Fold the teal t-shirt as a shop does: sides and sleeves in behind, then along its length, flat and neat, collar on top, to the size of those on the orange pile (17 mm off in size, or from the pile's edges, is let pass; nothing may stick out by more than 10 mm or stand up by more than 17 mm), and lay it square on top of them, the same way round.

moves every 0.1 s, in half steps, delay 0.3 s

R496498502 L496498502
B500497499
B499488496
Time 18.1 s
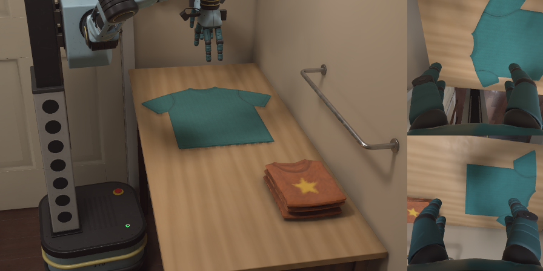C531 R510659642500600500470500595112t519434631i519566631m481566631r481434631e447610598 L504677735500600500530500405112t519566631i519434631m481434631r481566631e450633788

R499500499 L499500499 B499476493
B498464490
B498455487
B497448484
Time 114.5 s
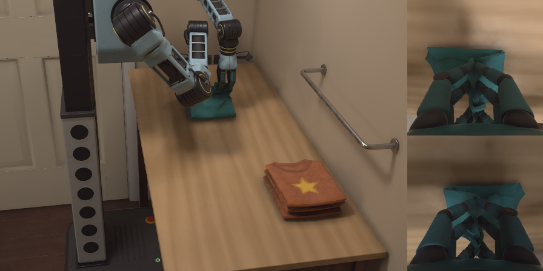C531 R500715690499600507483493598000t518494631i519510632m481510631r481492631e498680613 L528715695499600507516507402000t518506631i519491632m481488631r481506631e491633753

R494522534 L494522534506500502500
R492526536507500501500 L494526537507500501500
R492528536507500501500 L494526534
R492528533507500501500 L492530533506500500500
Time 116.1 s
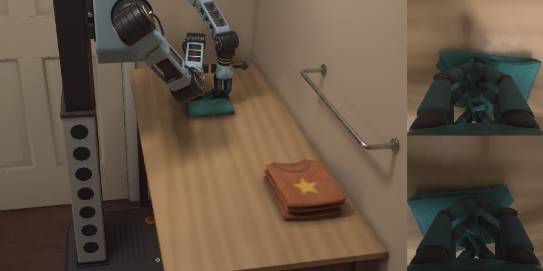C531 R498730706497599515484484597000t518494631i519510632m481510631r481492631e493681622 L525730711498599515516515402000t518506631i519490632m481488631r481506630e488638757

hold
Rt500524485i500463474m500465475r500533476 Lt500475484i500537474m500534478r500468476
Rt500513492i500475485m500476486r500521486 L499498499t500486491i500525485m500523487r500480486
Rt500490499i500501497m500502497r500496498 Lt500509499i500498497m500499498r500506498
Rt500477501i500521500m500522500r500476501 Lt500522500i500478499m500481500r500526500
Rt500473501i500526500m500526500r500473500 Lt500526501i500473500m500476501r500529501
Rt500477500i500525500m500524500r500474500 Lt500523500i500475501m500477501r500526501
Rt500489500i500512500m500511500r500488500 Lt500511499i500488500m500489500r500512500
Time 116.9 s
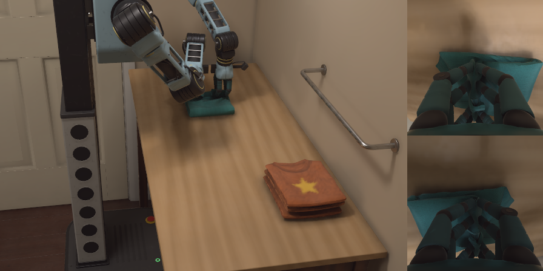C531 R497730706497599516484484597004t518490630i519510630m481512630r481489630e493681622 L525730711498599515516515403003t518510630i519491630m481488630r481509629e488638757

Rt500497500i500503500m500503500r500497500 Lt500503500i500496500m500497500r500503500
Rt500501500
Rt500503500i500496500m500496500r500504500
Rt500506499i500490499m500490499r500510499 Li500501500
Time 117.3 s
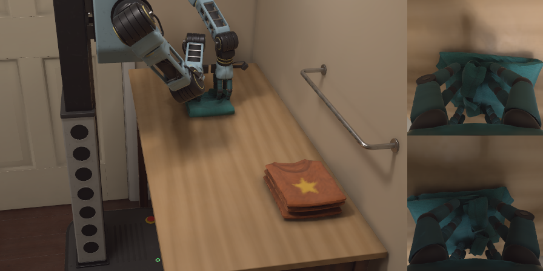C531 R497730706497599516484484597053t518465631i519534631m481535631r481465631e493681622 L525730711498599515516516403053t519534631i519465631m481465631r481534631e488638757

R499496499t500507499i500489498m500489498r500511498 L499496499
Ri500493499m500492499r500507499
Rt500496501i500507501m500506501r500494501
hold
R500498497i500508501 L498496496
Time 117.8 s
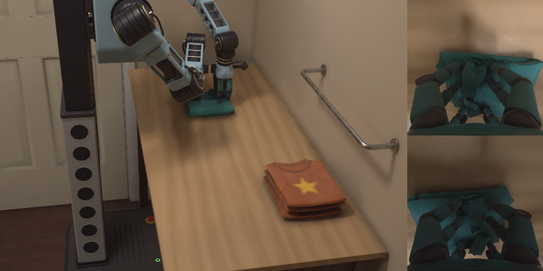C531 R497730706497599516484484597037t518472630i519525630m481525630r481474630e493681622 L525730711498599515516516403052t519534631i519466631m481466631r481534631e488638757

hold
R500496497
L499498499
L499498499
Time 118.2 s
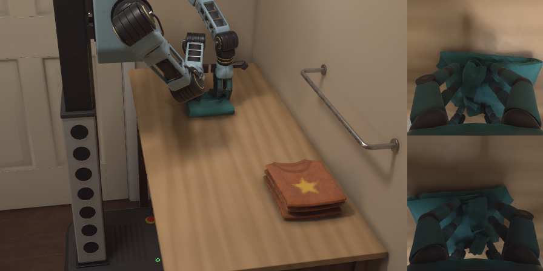C531 R498729706497599516484484597051t518466631i519533631m481533631r481466631e493681622 L525729711498599515516516403052t519534631i519466631m481466631r481534631e488638757

L499496499
R497498497
hold
R497498497
hold
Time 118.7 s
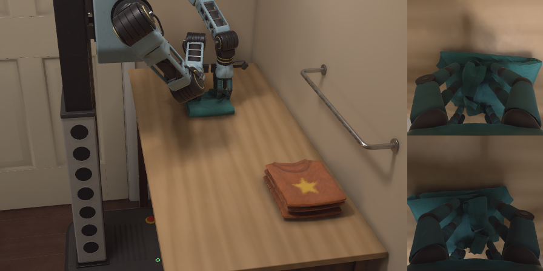C531 R498729706497599516484484597051t518466631i519534631m481533631r481466631e493681622 L525729711498599515516516403052t519534631i519466631m481466631r481534631e488638757

R499498499
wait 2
R500500500503500500500 L497500500
R500500503 L496500502503500500500
R500502506506500500500 L492502506507500501500
R500502508507500501500 L491502508509500502500
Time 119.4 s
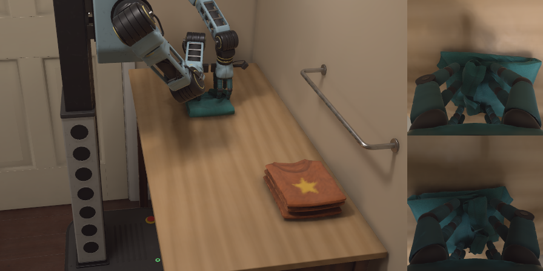C531 R498729706497599516484484597051t518466631i519534631m481533631r481466631e493681622 L525729711498599515516516403052t519534631i519466631m481466631r481534631e487638757

R499502513510500501500 L491502510510500501500
R498500514511500502500 L491500513510500501500
R497498516511500502500 L493498517510500501500
R495498517511500502500 L494498519511500502500
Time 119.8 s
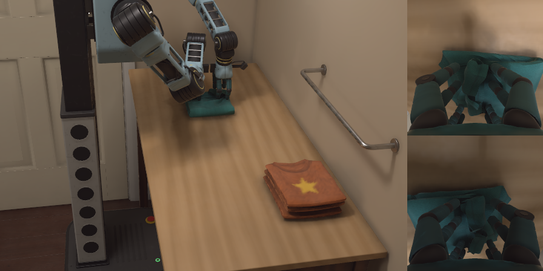C531 R498729708497598519484481597051t518466631i519534631m481533631r481466631e493681621 L524729712497598519516519403052t519534631i519466631m481466631r481534631e488638756

R494496519510500501500 L494496519511500502500
R494496519510500501500 L494496519511500502500
R496494520510500501500 L494496519510500501500
R494496519511500502500 L493496520511500502500
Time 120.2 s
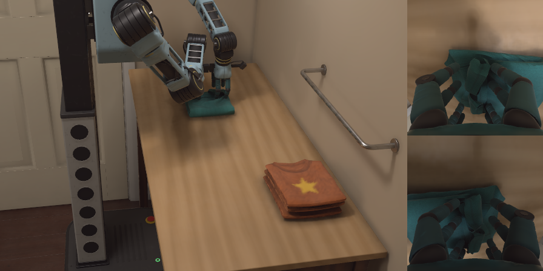C531 R497729711496597525484475596051t518466631i519534631m481534631r481466631e492681621 L523729716496597524516525404052t519534631i519466631m481466631r481534631e488637756

R494496519513500501500 L493496520511500502500
R494496519513500501500 L494496519511500502500
R494496519513500501500 L494496519511500502500
R494494519511500502500 L496494520513500501500
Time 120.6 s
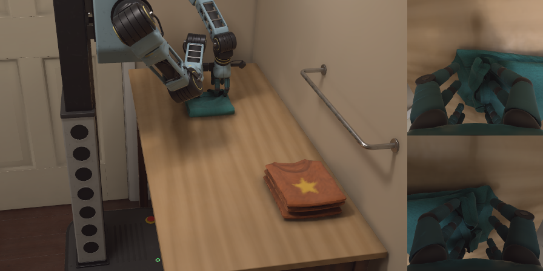C531 R497729715495595530484470594051t518466631i519534631m481534631r481466631e492682622 L523729719495595530516530406052t519534631i519466631m481466631r481534631e488637756

R495496517511500502500 L495496517513500501500
R495496514511500502500 L495496514511500502500
R496498510510500501500 L496496510511500502500
R498498506507500501500 L498496509
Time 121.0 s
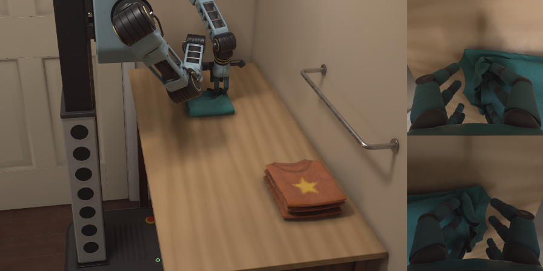C531 R496728718494593536485464592051t518466631i519534631m481534631r481466631e491682622 L522728722494593535515536408052t519534631i519466631m481466631r481534631e488636756

R497498503
hold
hold
hold
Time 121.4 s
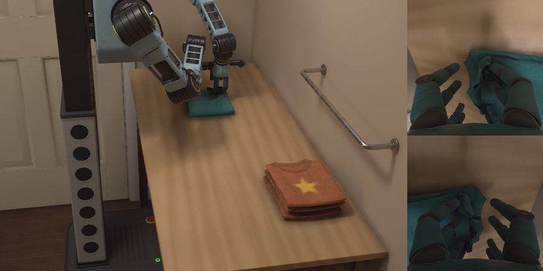C531 R496728720493592540485460590051t518466631i519534631m481534631r481466631e490683622 L522728724493592540515540410052t519534631i519466631m481466631r481534631e489636755

R499498499
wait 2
R499498501503500500500 L497498500503500500500
R497498503506500500500 L497498503504500501500
R498498506507500501500 L496498507507500501500
R496498507510500501500 L495498509510500501500
R495498512511500502500 L495500512511500502500
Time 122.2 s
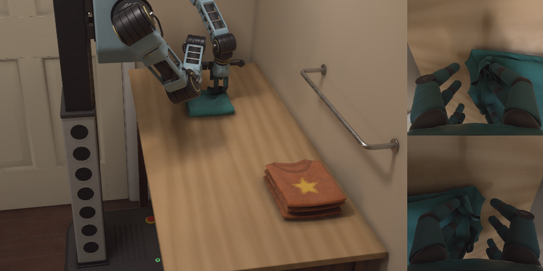C531 R496728720493591540485459590051t518466631i519534631m481534631r481466631e490683622 L522728725493591541515541410052t519534631i519466631m481466631r481534631e489636755

R497500513511500502500 L495500512511500502500
R495500514511500502500 L497498513511500502500
R497500513510500501500 L497498513510500501500
R495498514510500501500 L495498514510500501500
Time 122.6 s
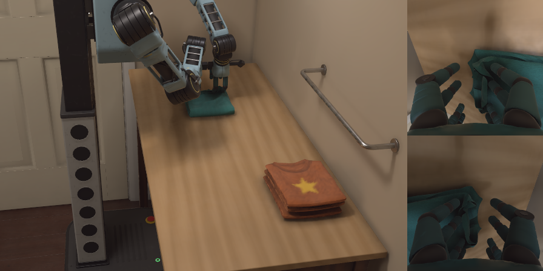C531 R495728722493589545485455588051t518466631i519534631m481534631r481466631e489683621 L521728727493589545514546412052t519534631i519466631m481466631r481534631e490636754

R497498513510500501500 L495498514510500501500
R495498512 L495500512
R496500507507500501500 L496500507507500501500
R498500506 Le505494494
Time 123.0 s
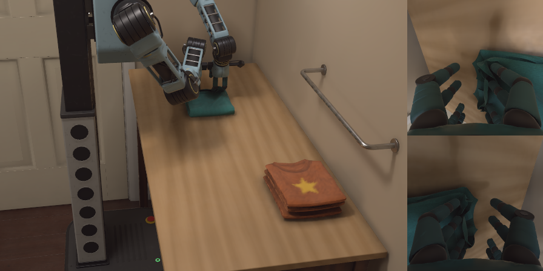C531 R495728725492587549486450585051t518466631i519534631m481534631r481466631e489684621 L521728729492586550514550415052t519534631i519466631m481466631r481534631e490636754

L499498501
R499498499
hold
hold
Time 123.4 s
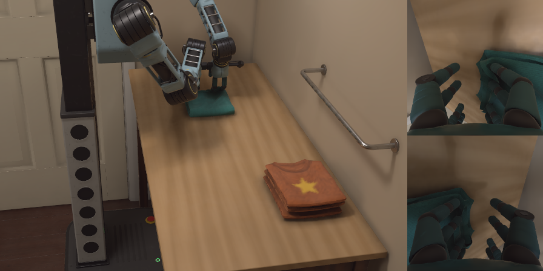C531 R494728726491585552486447584051t518466631i519534631m481534631r481466631e488684622 L520728731491585552514553416052t519534631i519466631m481466631r481534631e491636753

hold
R497500500 L497500500
R497500503503500500500 L497500503503500500500
R496500507504500501500 L498500506504500501500
R495500509507502501500 L496500507507500501500
R495500512510502501500 L495500512507500501500
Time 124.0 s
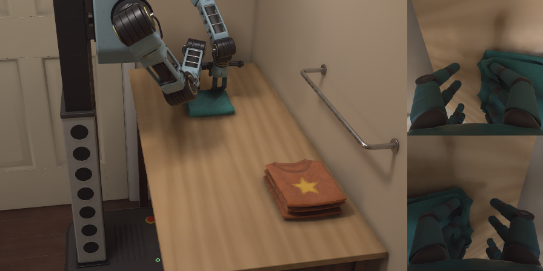C531 R494728727491584553486446583051t518466631i519534631m481534631r481466631e488684622 L520728731491584553514554417052t519534631i519466631m481466631r481534631e491636753

R495500514510502501500 L494500516510500501500
R495500517510500501500 L494498519510500501500
R494500519511500502500e504494504 L496498520511500502500
R494498519511500502500e510490504 L496498520511500502500
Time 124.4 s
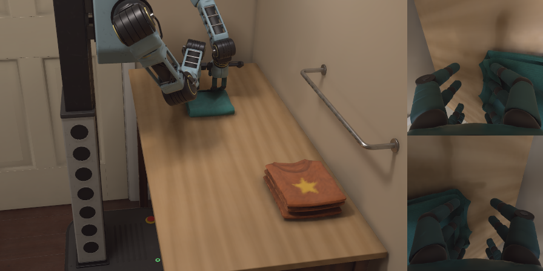C531 R494728728491583556487444581051t518466631i519534631m481534631r481466631e487685622 L520728733491583555513556418052t519534631i519466631m481466631r481534631e491636752

R494496519510500501500e514488505 L496498520510500501500
R494494519508500500500e515488508 L494494519510500501500
R494490519507500501500e513488512 L494490519
R497486516 L494486516
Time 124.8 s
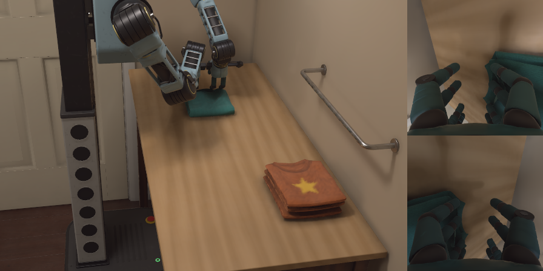C531 R493728732490579560488439578051t518466631i519534631m481534631r481466631e488684623 L519728736490579560513561422052t519534631i519466631m481466631r481534631e491636752

R496482510 L495482512
R498480506 L498480506
R499478501500500500500 L499478501
R499478499497500500500 L497478500497500500500
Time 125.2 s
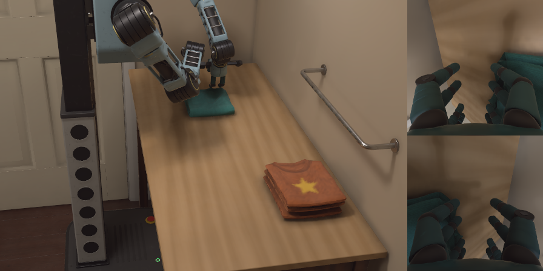C531 R492726735490577563488436576051t518466631i519534631m481534631r481466631e490682624 L519726740490577563513563424052t519534631i519466631m481466631r481534631e491635753

R499476499496500499500 L499476499496500499500
R499476499493500499500e513486512 L499476499493500499500
R499476499491500498500e519480514 L499474499490500499500
R497476497489500498500e519480517 L499476499490500499500
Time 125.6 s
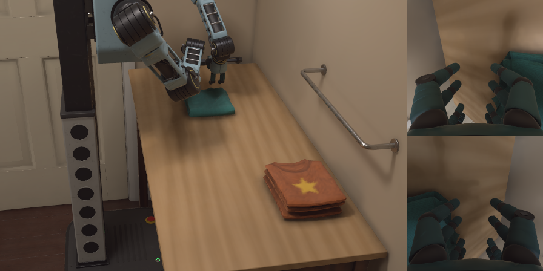C531 R492723735490578562488437577051t518466631i519534631m481534631r481466631e490681625 L518723740490578562513563423052t519534631i519466631m481466631r481534631e490633755

R499478499489500498500e515482516 L499478499490500499500
R497482497e514484515 L499482499491498498500
R499486499493500499500e515482510 L497486497
L499490499496500499500
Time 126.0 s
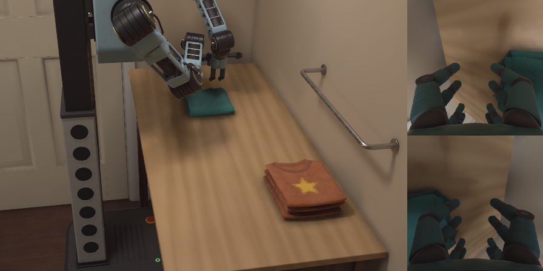C531 R492720735491581559487441580051t518466631i519534631m481534631r481466631e493679627 L519720740491581558513559420052t519534631i519466631m481466631r481534631e487630758

hold
hold
hold
B499500500
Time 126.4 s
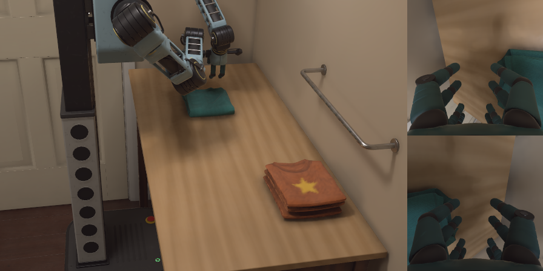C531 R492718735491583555487444582051t518466631i519534631m481534631r481466631e495677628 L518718740491583555514556418052t519534631i519466631m481466631r481534631e486629760

B491499500
B476497500
B461495500
B452495500
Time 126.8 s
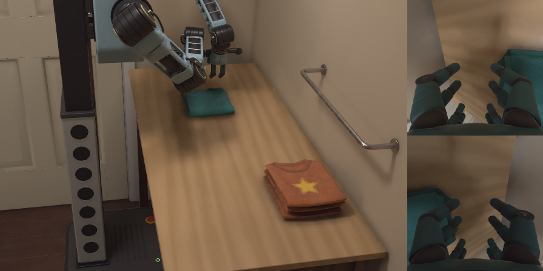C531 R492718735491583555487444582051t518466631i519534631m481534631r481466631e493676628 L518718740491583555513556418052t519534631i519466631m481466631r481534631e485629760

B453495500
B461495499
B477497499
L511506499
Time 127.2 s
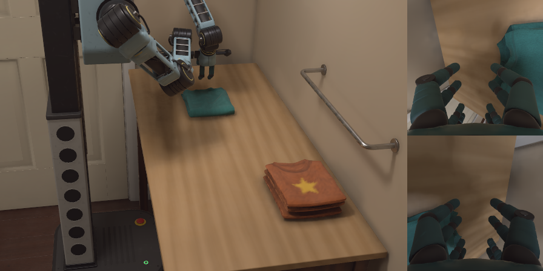C531 R472717729492583555487444582051t518466631i519534631m481534631r481466631e476677622 L498717734492583555514556418052t519534631i519466631m481466631r481534631e467628754

hold
hold
hold
hold
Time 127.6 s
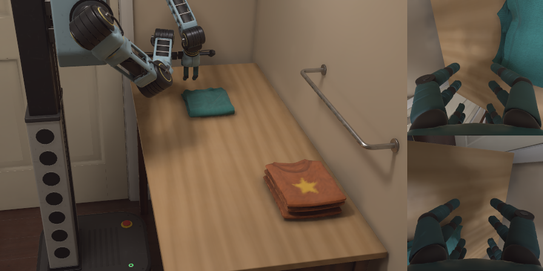C531 R468718727491583555487444582051t518466631i519534631m481534631r481466631e470676620 L494718732491583555513556418052t519534631i519466631m481466631r481534631e462629752

hold
hold
hold
hold
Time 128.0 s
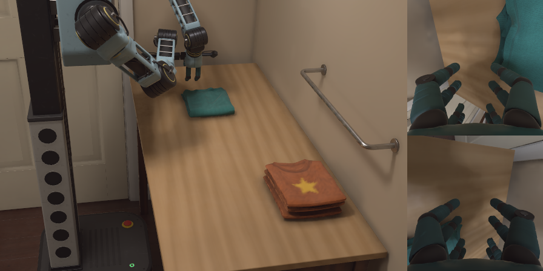C531 R468718727492583555487444582051t518466631i519534631m481534631r481466631e470676620 L494718732491583555513556418052t519534631i519466631m481466631r481534631e462629752

hold
hold
R500498494499496499500t500492500i500508500m500509500r500492500 L500498497499496499500t500508500i500492500m500492500r500508500
R504498490497492500500 L505498497497492500500
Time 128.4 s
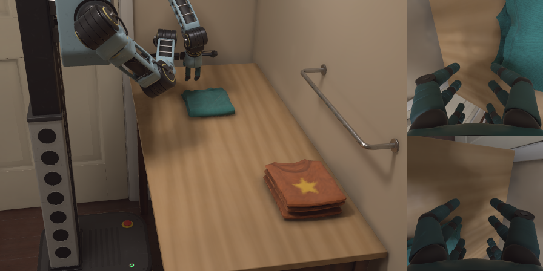C531 R469718728491583555487444582051t518466631i519534631m481534631r481466631e470676620 L495718732491583555513556418052t519534631i519466631m481466631r481534631e462629752

R509500484496486499500 L510498498496486499500
R511500478493482499500 L515498498493482499500
R517498472491476498500 L518498498491476498500
R519498466490470496500i500501500 L523498499490470496500
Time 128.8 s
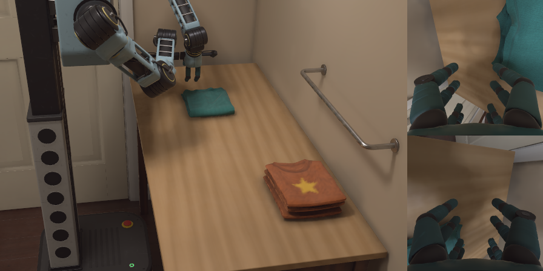C531 R469718727490583554485445582064t518460631i519539631m481540631r481460631e471676620 L495718732490584554515555418064t519541631i519460631m481460631r481540631e462629752

R525498460488464495500 L525498499488464495500
R529498456486458495500 L527498497487460494500
R533498454484456494500 L527500497485458492500
R534500453484456494500 L525500499485456492500
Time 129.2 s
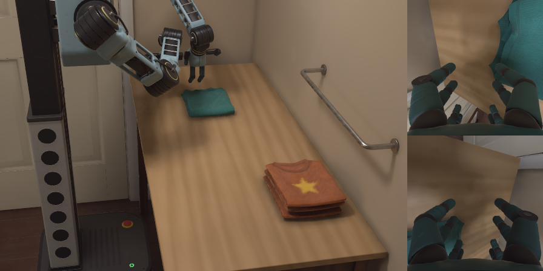C531 R471718723485586549474449582067t518458631i519541631m481542631r481459631e475674619 L498718732484586548527551418067t519542631i519458631m481458631r481542631e462630752

R537500453485456492500 L523500499487456491500
R540502452487456491500 L520502499487454491500
R541502454488454489500 L518502498487456488500
R543504455487454488500 L517504496488456487500
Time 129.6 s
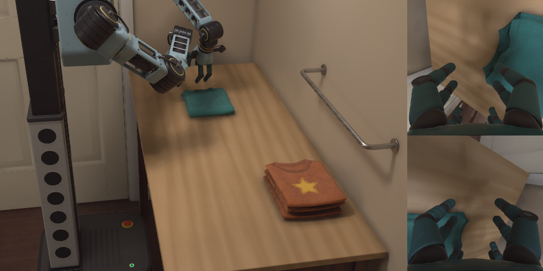C531 R477718715477590536451457576067t518458631i519542631m481542631r481459631e479670619 L503718731477590536549543424067t519542631i519458631m481458631r481542631e462632752

R544504456487454488500 L515504495488456487500
R546506458488456487500 L512508492489456488500
R547508459489456488500 L511508491491456486500
R550510459491456486500 L509510490491454486500
